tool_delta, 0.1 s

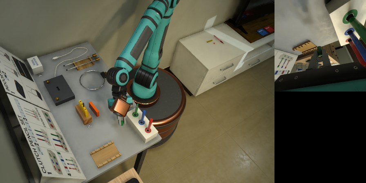R 53 1047 636, 17 78 -60, 96 0 28, 14. Camera 1152, 9 78 62, 99 -12 0

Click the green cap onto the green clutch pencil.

R466523460502499503486
